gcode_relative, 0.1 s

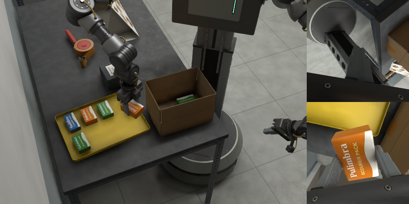R 481 -255 201, 4 5 -100, -93 36 -2, 56. L 368 319 83, -27 -64 -72, 7 -76 65, 0. Base. Camera 1387 127 1397, -61 -19 -77, -28 96 -2

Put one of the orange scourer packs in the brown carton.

T1 G91 G1 X-12.1 Y20.4 Z15.9 A0.0 B-0.1 C6.3 S49.7
